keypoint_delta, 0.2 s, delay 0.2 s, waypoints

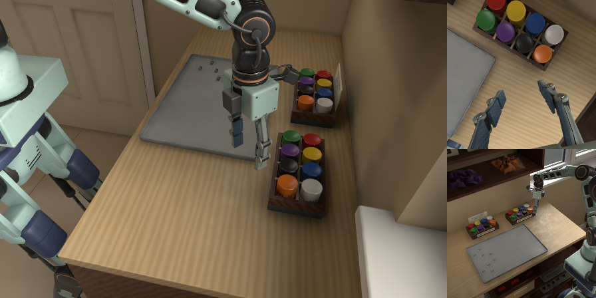R 68 494 522, 7 100 2, 55 -2 -84, 72. Base. Camera 637, 2 69 73, 100 -3 0

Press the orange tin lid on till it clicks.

R459485512486499504496501490 B500500500
